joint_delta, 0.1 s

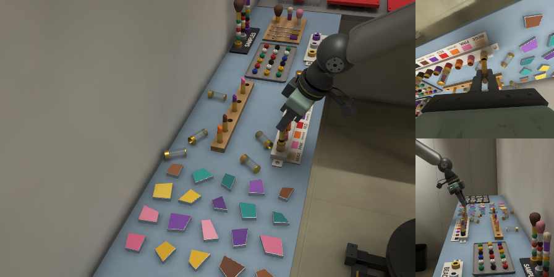R joints -66 48 -52 100 37 32 16, 590 238 98, 40 -10 -91, 26 97 0, 12. Torso joints 495. Base. Camera 500 1000 689, 26 -72 -64, -95 -32 -3

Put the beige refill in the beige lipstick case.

R507508512502506487497488 B500500500
